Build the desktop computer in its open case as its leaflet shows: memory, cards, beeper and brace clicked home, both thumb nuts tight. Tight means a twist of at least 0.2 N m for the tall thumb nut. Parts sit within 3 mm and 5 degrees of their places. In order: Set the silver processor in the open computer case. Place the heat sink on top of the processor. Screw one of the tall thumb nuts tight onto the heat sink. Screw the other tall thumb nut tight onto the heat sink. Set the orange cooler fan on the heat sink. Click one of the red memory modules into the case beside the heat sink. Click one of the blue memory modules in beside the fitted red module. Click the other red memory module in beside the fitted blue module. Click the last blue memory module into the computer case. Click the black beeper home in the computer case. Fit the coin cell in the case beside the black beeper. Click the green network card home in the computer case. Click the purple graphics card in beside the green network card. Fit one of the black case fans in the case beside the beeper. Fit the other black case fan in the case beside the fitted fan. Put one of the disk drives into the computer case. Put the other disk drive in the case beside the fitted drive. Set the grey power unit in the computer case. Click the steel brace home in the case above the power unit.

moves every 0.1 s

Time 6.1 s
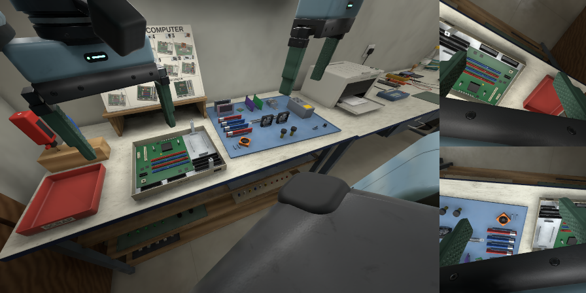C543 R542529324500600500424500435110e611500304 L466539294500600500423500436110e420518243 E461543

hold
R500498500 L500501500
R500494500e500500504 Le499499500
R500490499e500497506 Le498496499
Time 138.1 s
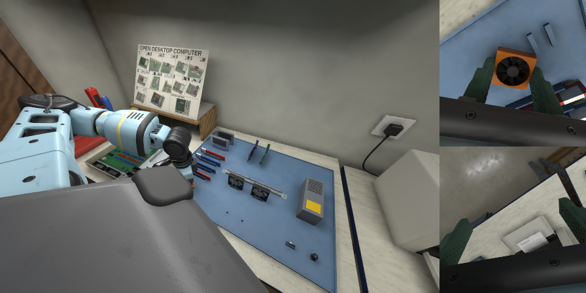C541 R600530192500600500433500574110e586504122 L468625333499600500469500595044e395547330 E549541

L500499500500500500490
L500492500500500500490
L500484500500500500490
L500478500
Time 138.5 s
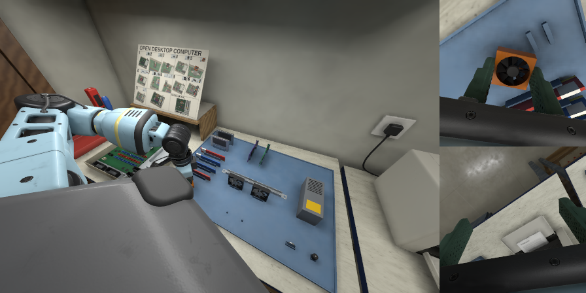C541 R600530192500600500433500574110e586504122 L468621333499600500469500595044e394547329 E549541

L500477499
L500485499
hold
hold
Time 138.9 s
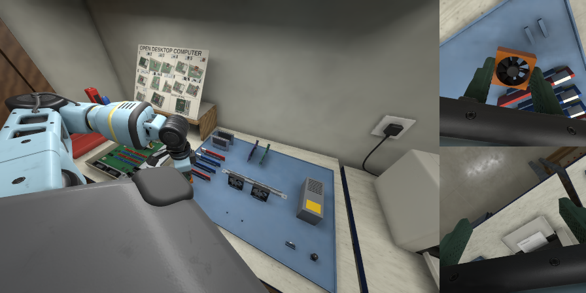C541 R600530192500600500433501574110e586504122 L468615332499600500469500595044e393546328 E549541

hold
L495485504500501500500
L489470510500503500500
L479468519500507500500e480502482
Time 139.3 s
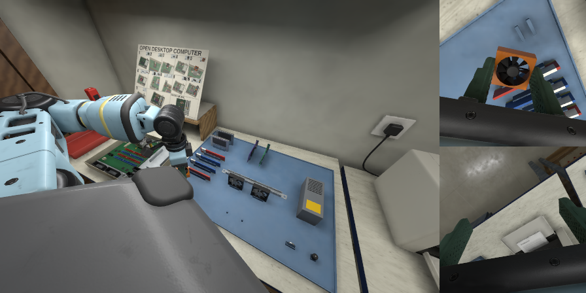C541 R600530192500600500433500574110e585504122 L466608334500600500471500596044e390546326 E549541

L469474527500510500500e478505477
L463482533500512500500e479505476
L461490535500513501500
L459496536500513501500
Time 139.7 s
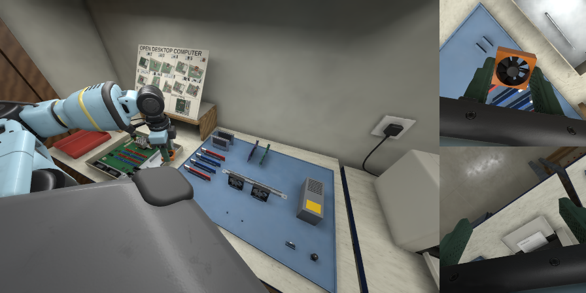C541 R600530192500600500433500574110e586504122 L451600348500600500488500599044e381547315 E549541

L459498536500513501500
L459499536500514501500e492502489
L459500536501514501500e495501492
L459500537501514500500e498501497
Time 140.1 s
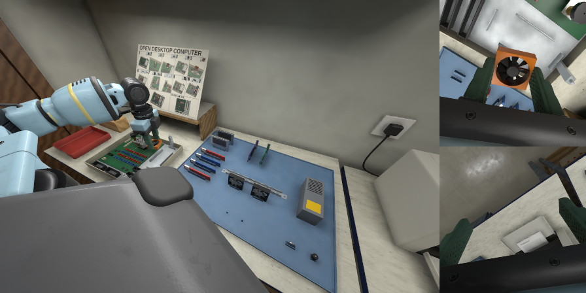C541 R600530192500600500433500574110e586504122 L430599365499600500512501599044e378547310 E549541

L460500537500513501500e500500500
L460502537501513501500e503500505
L460505537501514501500
L461508536501514501500
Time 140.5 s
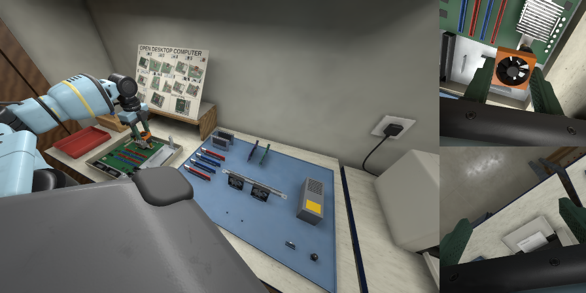C541 R600530192500600500433500574110e586504122 L412601381499600499532501595044e379547312 E549541

L463513533501512501500
L476520523501508500500
L489523512501504500500
L497515504
